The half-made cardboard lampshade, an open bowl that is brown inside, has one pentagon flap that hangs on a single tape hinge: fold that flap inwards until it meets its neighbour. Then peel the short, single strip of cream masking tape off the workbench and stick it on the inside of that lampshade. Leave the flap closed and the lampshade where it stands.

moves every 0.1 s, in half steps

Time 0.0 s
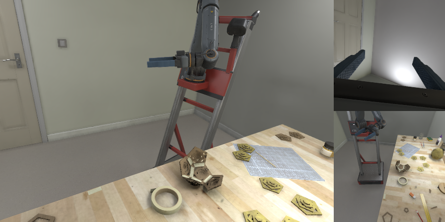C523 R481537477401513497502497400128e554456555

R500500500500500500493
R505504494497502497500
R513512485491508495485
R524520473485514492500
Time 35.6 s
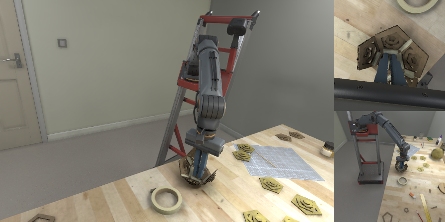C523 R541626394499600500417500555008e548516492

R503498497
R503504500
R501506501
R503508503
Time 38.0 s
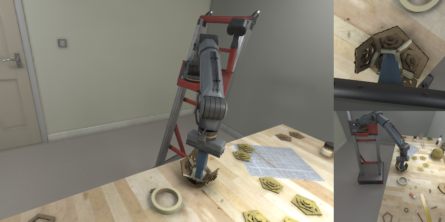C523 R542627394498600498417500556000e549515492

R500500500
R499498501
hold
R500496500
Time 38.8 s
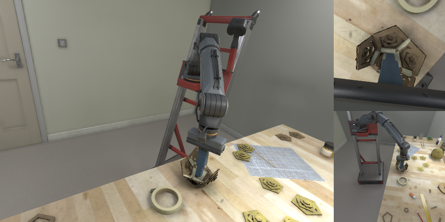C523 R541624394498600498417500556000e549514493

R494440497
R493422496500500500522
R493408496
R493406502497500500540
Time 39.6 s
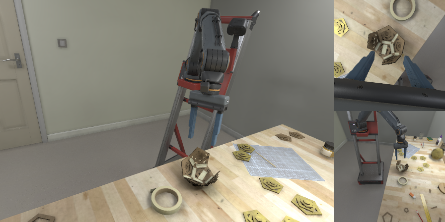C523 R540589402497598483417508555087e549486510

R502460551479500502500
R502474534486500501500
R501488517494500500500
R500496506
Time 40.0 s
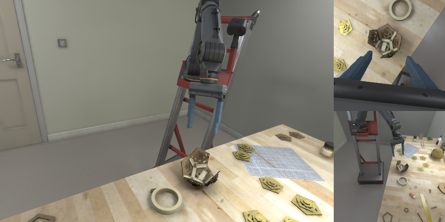C523 R540584408497596474417512554090e550474523

R501500499500500500500
hold
hold
hold
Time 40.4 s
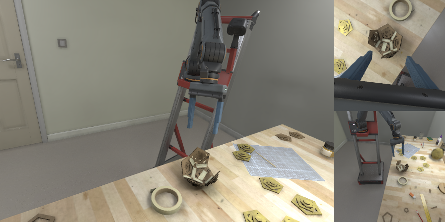C523 R540585408497596474417512554090e550474523

hold
hold
hold
hold
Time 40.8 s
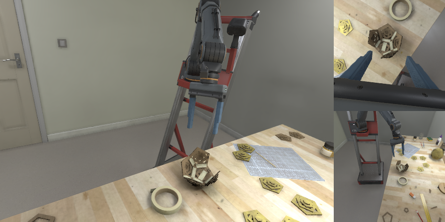C523 R540585408497596474417512554090e550474523

done
